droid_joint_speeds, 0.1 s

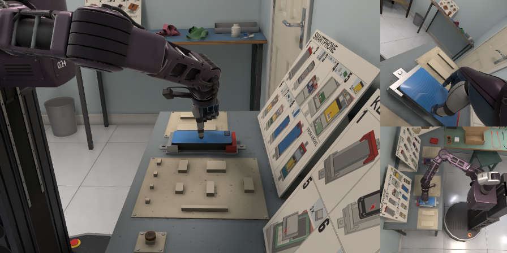R joints 94 34 -116 98 120 -36 -50, 461 -17 854, 2 1 -100, -6 100 1, 30, tips 13 10 105, 12 68 105, 5 36 62, -8 34 56, -18 32 50. Torso joints 620. Base. Camera 547 -836 1234, -13 90 -41, 99 12 -4

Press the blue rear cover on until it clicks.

[0.27, 0.12, 0.06, 0.22, 0.04, -0.16, 0.18, 0.52, 0.000, -0.087, 0.000, -0.007, 0.071, -0.006, 0.000, 0.000, 0.000, 0.000, 0.000, 0.000, 0.000, 0.000, 0.000, 0.001, 0.000, 0.000, 0.00]
